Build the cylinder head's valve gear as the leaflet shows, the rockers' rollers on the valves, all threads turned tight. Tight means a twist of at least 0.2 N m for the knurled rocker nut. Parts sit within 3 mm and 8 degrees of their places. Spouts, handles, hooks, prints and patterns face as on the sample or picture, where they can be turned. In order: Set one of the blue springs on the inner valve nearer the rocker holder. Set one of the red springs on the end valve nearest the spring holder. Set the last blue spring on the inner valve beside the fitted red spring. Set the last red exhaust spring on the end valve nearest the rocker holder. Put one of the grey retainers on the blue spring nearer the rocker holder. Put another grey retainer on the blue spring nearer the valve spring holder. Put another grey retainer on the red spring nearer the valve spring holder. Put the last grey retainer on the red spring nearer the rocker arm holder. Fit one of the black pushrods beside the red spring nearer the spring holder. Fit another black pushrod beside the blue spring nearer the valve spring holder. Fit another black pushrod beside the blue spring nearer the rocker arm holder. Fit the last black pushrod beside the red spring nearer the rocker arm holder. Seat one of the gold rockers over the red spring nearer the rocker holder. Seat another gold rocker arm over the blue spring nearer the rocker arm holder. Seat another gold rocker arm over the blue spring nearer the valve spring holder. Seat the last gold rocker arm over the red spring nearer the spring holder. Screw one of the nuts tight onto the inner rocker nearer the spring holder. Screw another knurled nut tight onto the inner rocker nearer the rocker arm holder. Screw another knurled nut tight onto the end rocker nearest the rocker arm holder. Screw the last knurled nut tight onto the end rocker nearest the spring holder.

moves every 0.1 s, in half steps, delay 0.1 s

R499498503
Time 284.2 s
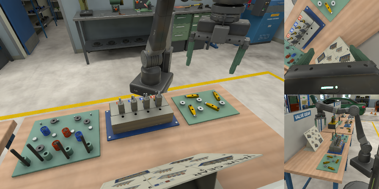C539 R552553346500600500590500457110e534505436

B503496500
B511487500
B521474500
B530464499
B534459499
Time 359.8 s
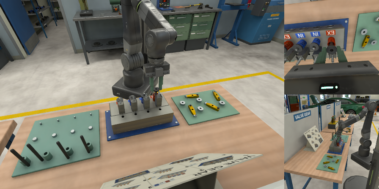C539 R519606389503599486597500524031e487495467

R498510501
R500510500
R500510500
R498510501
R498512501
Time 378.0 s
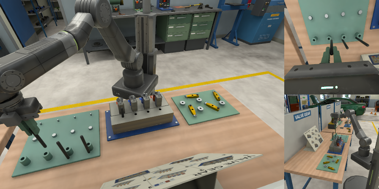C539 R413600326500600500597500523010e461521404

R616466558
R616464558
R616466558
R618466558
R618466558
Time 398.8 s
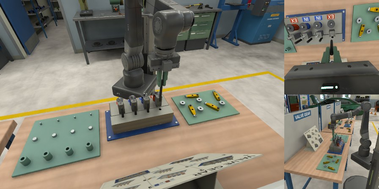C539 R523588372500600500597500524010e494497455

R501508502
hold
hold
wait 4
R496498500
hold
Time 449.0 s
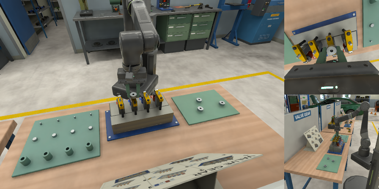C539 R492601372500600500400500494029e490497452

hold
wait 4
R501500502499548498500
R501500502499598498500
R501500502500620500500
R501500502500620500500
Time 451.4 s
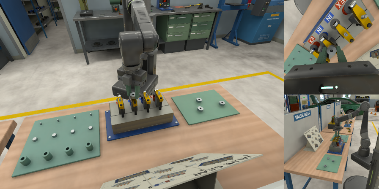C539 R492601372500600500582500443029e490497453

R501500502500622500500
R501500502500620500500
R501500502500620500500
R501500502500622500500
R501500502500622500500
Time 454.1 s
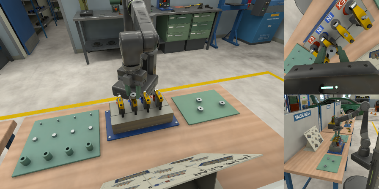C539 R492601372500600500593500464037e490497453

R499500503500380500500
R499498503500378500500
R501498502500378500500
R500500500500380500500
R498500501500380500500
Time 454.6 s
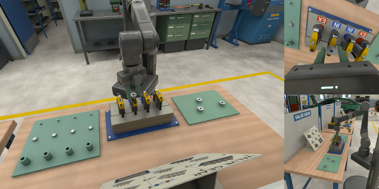C539 R492601372500600500573500568037e490497453

R498500501500378500500
R498498501500378500500
R500498500500380500500
R499500503500380500500
R499500503500378500500
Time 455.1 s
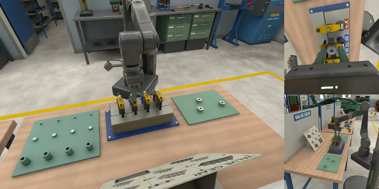C539 R492601372500600500471500596037e490497452

R498498501500378500500
R500498500500380500500
R501500502499386498488
R499500503499414498500
R498500501500448500500
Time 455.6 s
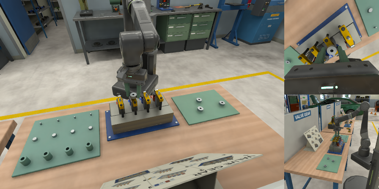C539 R492601372500600500401500517037e490497452

R498500501500476500500
hold
hold
R500500500500500500496
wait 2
R500500500500550500500
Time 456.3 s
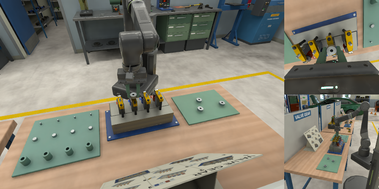C539 R492601372500600500400500493029e490497452

R500500500500600500500
R500500500500620500500
R500500500500620500500
R498500501500622500500
R498500501500622500500
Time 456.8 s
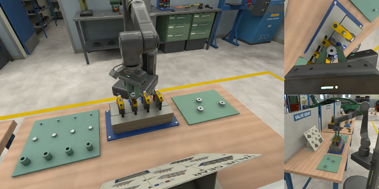C539 R492601372500600500425500566029e490497452

R498500501500622500500
R498500501500620500500
R498500501500620500500
R499500503500622500500
R499500503500622500500
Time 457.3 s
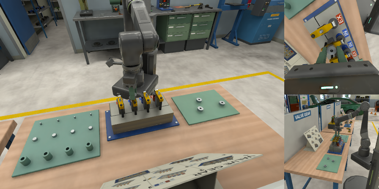C539 R492602372500600500527500596029e490497452

R499500503500622500500
R499500503500622500500
R499500503500622500500
R499500503500620500500
R499500503500620500500
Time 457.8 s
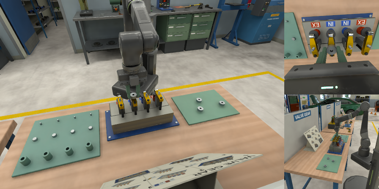C539 R492602372500600500599500517029e490497453

R499500503500622500500
R499500503500622500500
R501500502500622500500
R501500502500622500500
R501500502500620500500
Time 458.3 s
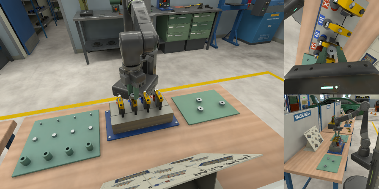C539 R492602372500600500567500426029e490497453

R501500502500620500500
R501500502500622500500
R501500502500622500500
R501500502500622500500
R501500502500616500510
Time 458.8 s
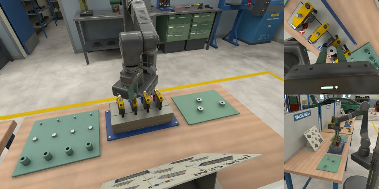C539 R492602372500600500452500412029e490497452

R500500500500586500508
R500500500500552500500
R500500500500524500500
hold
hold
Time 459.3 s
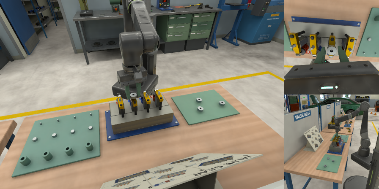C539 R492602372500600500408500461037e490497452

hold
hold
R499498503500450500500
R499498503500400500500
R498498501499380498500
R498500501499380498500
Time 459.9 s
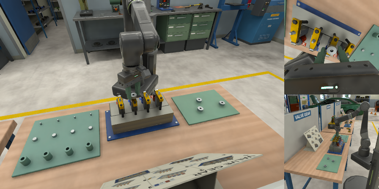C539 R492602372500600500435500424037e490497452

R500500500500380500500
R501500502500378500500
R500500500500378500500
R498498501500378500500
R498498501500380500500
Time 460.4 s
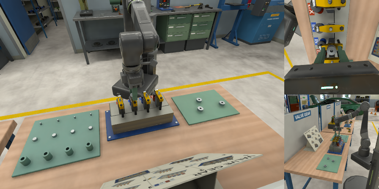C539 R492602372500600500540500408037e490497452

R499500503500380500500
R499500503500378500500
R500500500500378500500
R500498500500380500500
R498500501500380500500
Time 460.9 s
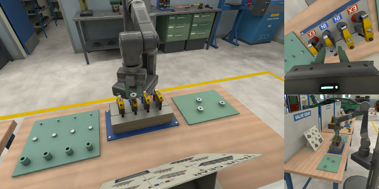C539 R492602372500600500600500496037e490497453

R499500503500378500500
R499500503500378500500
R500498500500378500500
R498498501500380500500
R498500501500380500500
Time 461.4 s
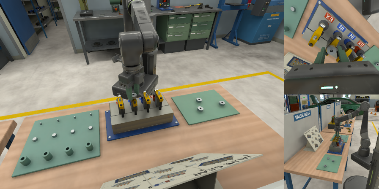C539 R492602372500600500547500588037e490497452

R499500503500378500500
R501500502500378500500
R500498500500378500500
R498498501500380500500
R498500501500380500500
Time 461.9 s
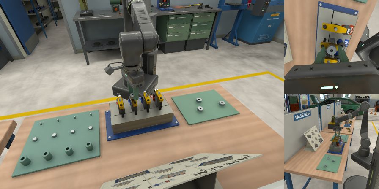C539 R492602372500600501441500581037e490497452

R499500503500378500500
R501500502500384500488
R500498500499414498500
R498498501499448498500
R498498501500476500500
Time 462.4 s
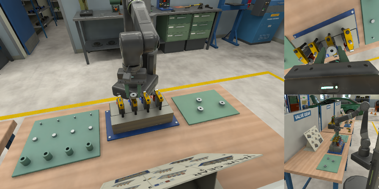C539 R492602372500600500400500499030e490497452

hold
hold
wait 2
R499500503500550500500
R499500503500600500500
R499500503500620500500
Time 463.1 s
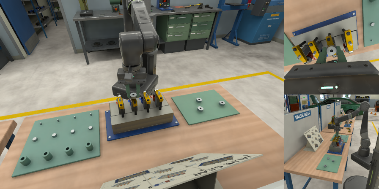C539 R492602372500600500400500506029e490497452

R499500503500620500500
R499500503500622500500
R499500503500622500500
R499500503500622500500
R499500503500622500500
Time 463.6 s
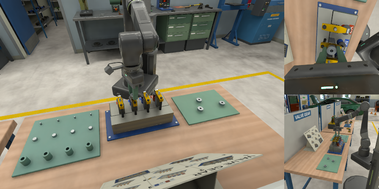C539 R492602372500600500462500592029e490497452

R499500503500620500500
R499500503500620500500
R499500503500622500500
R499500503500622500500
R499500503500622500500
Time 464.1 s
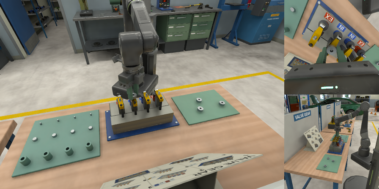C539 R492602372500600500567500575029e490497453

R499500503500622500500
R499500503502620499500
R499500503502620499500
R499500503500622500500
R499500503500622500500
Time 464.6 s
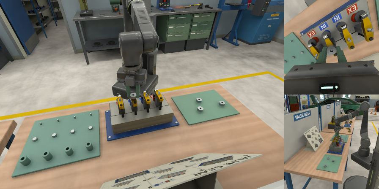C539 R492602372500600500599500484029e490497452

R499500503500622500500
R499500503500622500500
R499500503500620500500
R499500503500620500500
R499500503500622500500
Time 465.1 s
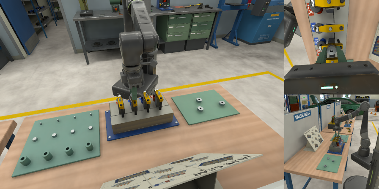C539 R492602372500600500517500401029e490497452

R499500503500622500500
R499500503500622500500
R499500503500616500510
R499500503500586500508
R499500503500552500500
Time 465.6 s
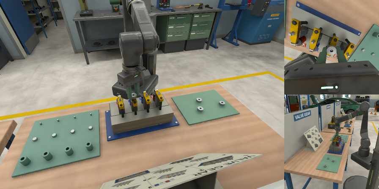C539 R492602372500600500419500441029e490497452

R499500503500524500500
hold
R500498500
hold
hold
hold
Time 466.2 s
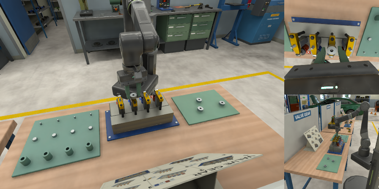C539 R492602372500600500408500462037e490497452

R498500501500450500500
R498500501500400500500
R500500500500380500500
R500498500500380500500
R498498501500380500500
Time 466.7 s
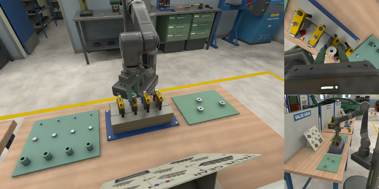C539 R492602372500600500453500412037e490497452

R499500503500380500500
R499500503500378500500
R500500500500378500500
R500500500500378500500
R498500501502380499500
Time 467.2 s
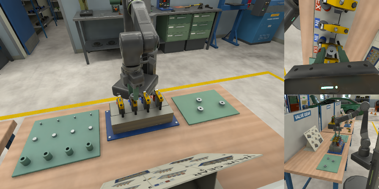C539 R492602372500600499559500419037e490497452

R499498503502380499500
R499498503500378500500
R500498500500378500500
R500500500500380500500
R500500500500380500500
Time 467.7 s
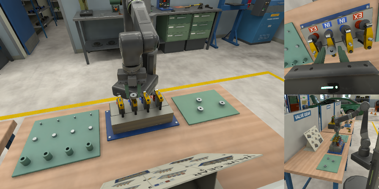C539 R492602372500600500598500518037e490497452

R499500503500378500500
R499498503500378500500
R498498501500378500500
R498500501500378500500
R498500501500380500500
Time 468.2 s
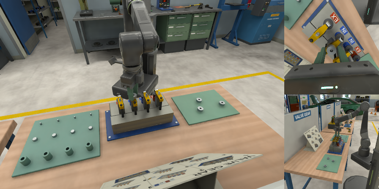C539 R492602372500600500526500597037e490497452

R501500502500380500500
R501498502500378500500
R498500501500378500500
R498500501500380500500
R498500501500380500500
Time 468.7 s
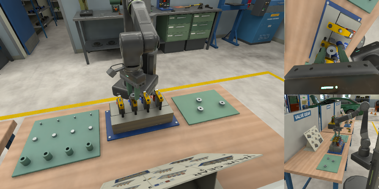C539 R492602372500600500425499566037e490497452

R500498500500384500488
R498498501500414500500
R499500503500448500500
R499500503499476498500
hold
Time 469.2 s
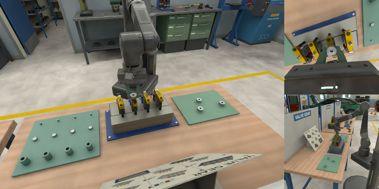C539 R492602372499600500400499494029e490497452

hold
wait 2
R499500503502550499500
R499500503502600499500
R499500503500620500500
R499500503500620500500
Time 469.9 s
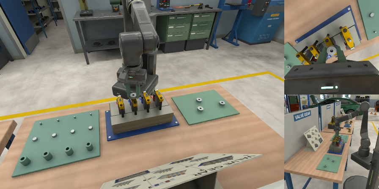C539 R492602372500600500404500528029e490497452

R499500503500620500500
R499500503500622500500
R501500502500622500500
R501500502500622500500
R501500502500620500500
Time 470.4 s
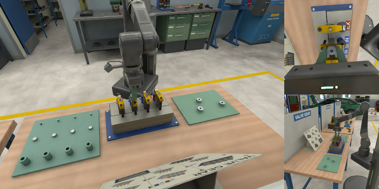C539 R492602372500600500484500599029e490497452

R501500502500620500500
R501500502500622500500
R500500500500622500500
R500500500500622500500
R500500500500620500500
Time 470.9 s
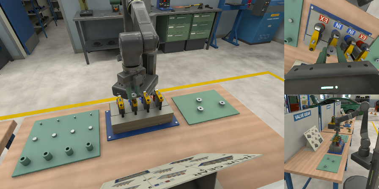C539 R492602372500600500582500558029e490497452

R500500500500620500500
R500500500500622500500
R498500501500622500500
R498500501500622500500
R498500501500622500500
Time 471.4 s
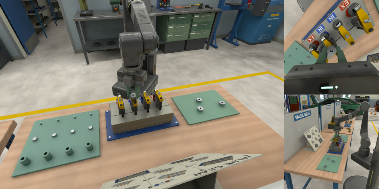C539 R492602372500600500588500452029e490497452

R498500501500620500500
R498500501500620500500
R498500501500622500500
R498500501500622500500
R498500501500620500500
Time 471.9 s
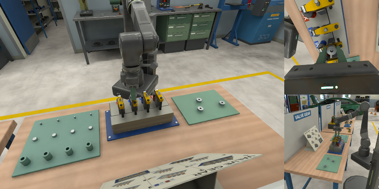C539 R492602372500600500506500400029e490497452

R499500503500620500500
R499500503500616500510
R499500503500586500508
R499500503500552500500
R498500501500524500500
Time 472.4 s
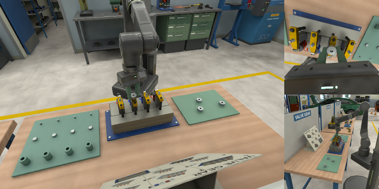C539 R492602372500600500413500451035e490497452

R500500500500508500500
hold
hold
hold
R498498501
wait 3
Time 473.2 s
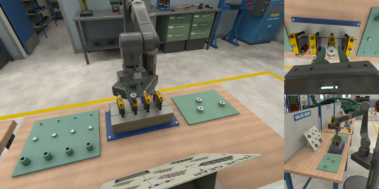C539 R492602372500600500408500461037e490497452

R499500503500450500500
R499500503500400500500
R500500500500380500500
R500498500500380500500
R500498500500380500500
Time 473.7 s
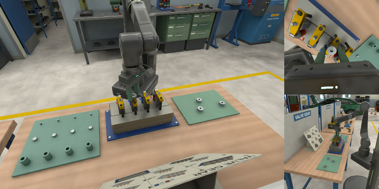C539 R492602372500600500454500411037e490497452

R499500503500378500500
R499500503500378500500
R498500501500380500500
R500498500500380500500
R500500500500378500500
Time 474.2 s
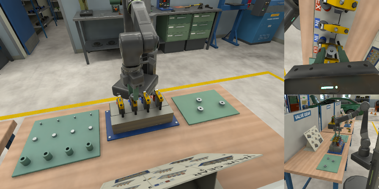C539 R492602372500600500559500419037e490497452

R499500503500378500500
R499500503500380500500
R498498501500380500500
R498498501500378500500
R498500501500378500500
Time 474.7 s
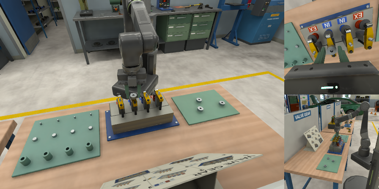C539 R492602372500600500598500518037e490497452

R500500500500380500500
R500500500500380500500
R501498502500378500500
R499498503500378500500
R498498501498380501500
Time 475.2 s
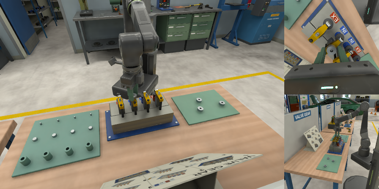C539 R492602372500600501526499596037e490497452

R498500501498380501500
R499500503500378500500
R501500502500378500500
R500500500500380500500
R498500501500380500500
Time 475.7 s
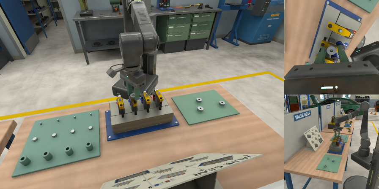C539 R492602372500600500425500566037e490497452

R498498501500384500463
R498498501500414500500
R501498502500448500500
R499500503500476500500
hold
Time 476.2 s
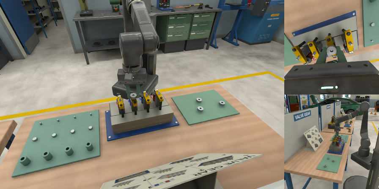C539 R492602372500600500400500494029e490497452

hold
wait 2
R499500503500550500500
R499500503500600500500
R499500503500620500500
R499500503500620500500
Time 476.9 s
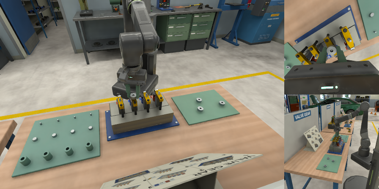C539 R492602372500600500404500528029e490497452

R499500503500622500500
R499500503500622500500
R499500503500620500500
R499500503500620500500
R499500503500622500500
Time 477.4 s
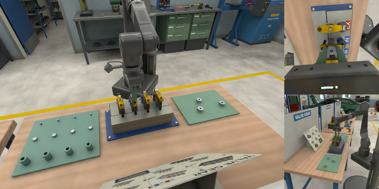C539 R492602372500600500483500599029e490497452

R499500503500622500500
R499500503500622500500
R499500503500622500500
R499500503500620500500
R498500501500620500500
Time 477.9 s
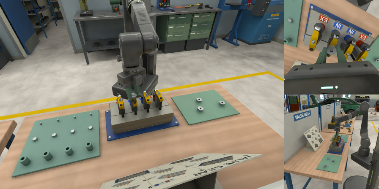C539 R492602372500600500582500558029e490497452

R498500501500622500500
R498500501500622500500
R499500503500622500500
R499500503500620500500
R499500503500620500500
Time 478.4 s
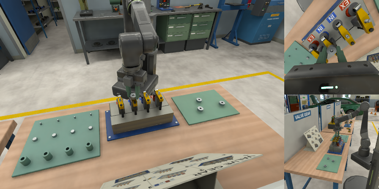C539 R492602372500600500588500452029e490497452

R499500503500622500500
R498498501500622500500
R498498501500620500500
R499498503500620500500
R499498503500622500500
